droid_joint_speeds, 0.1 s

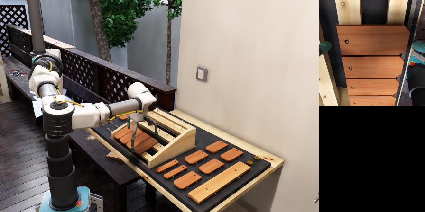R joints 62 76 -66 107 -82 75 26, 448 -271 105, 6 34 -94, -100 -1 -7, 160, tips 0 -86 199, 75 44 199, -75 43 199. Torso joints 412. Base. Camera 294 -1411 764, 20 90 -39, 98 -20 3

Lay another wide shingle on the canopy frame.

[0.26, -0.44, -0.01, 0.19, -0.07, 0.27, 0.70, 0.08, 0.000, 0.000, 0.000, 0.000, 0.000, 0.000, 0.000, 0.000, 0.000, -0.002, 0.000, 0.000, 0.00]
